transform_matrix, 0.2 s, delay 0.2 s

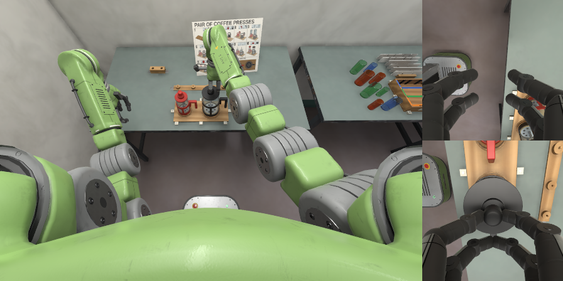R 668 -14 212, 1 0 -100, 100 1 1, 17, tips 19 -16 145, 18 17 146, -18 4 141, -18 -5 140. L 482 378 260, -1 0 -100, 100 1 -1, 38, tips 19 27 147, 18 -27 146, -18 -27 146, -18 27 147. Base. Head 0 66. Camera 94 2 857, 40 0 -91, 0 -100 0
right matrix: -0.006 1.000 0.011 0.668 1.000 0.006 0.000 -0.014 0.000 0.011 -1.000 0.212; gripper: 0.017; thumb: 0.019 -0.016 0.145; index: 0.018 0.017 0.146; middle: -0.018 0.004 0.141; ring: -0.018 -0.005 0.140
left matrix: -0.007 1.000 -0.008 0.482 1.000 0.006 -0.004 0.378 -0.004 -0.008 -1.000 0.260; gripper: 0.038; thumb: 0.019 0.027 0.147; index: 0.018 -0.027 0.146; middle: -0.018 -0.027 0.146; ring: -0.018 0.027 0.147
base: 0.000 0.000 0.000
head: 0.000 1.152

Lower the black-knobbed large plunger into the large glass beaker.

right matrix: -0.007 1.000 0.012 0.668 1.000 0.007 0.000 -0.014 0.000 0.012 -1.000 0.212; gripper: 0.022; thumb: 0.019 -0.018 0.145; index: 0.018 0.020 0.145; middle: -0.018 0.007 0.141; ring: -0.018 -0.008 0.141
left matrix: -0.007 1.000 -0.007 0.482 1.000 0.006 -0.003 0.378 -0.003 -0.007 -1.000 0.260
head: 0.001 1.150
